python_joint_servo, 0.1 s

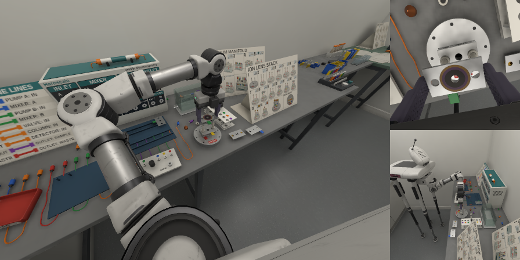R joints -32 108 78 106 69 96 -86, 658 -191 139, 0 0 -100, 15 -99 0, 75. Torso joints 613. Base. Camera 248 -21 506, 67 -18 -71, -26 -96 0
arm.servo_j([-0.559, 1.892, 1.361, 1.853, 1.205, 1.669, -1.498])
arm.gripper.move(0.075)
torso.move(0.613)
base.move(0.000, 0.000, 0.000)

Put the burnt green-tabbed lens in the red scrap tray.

arm.servo_j([-0.581, 1.901, 1.341, 1.859, 1.191, 1.681, -1.489])
arm.gripper.move(0.065)
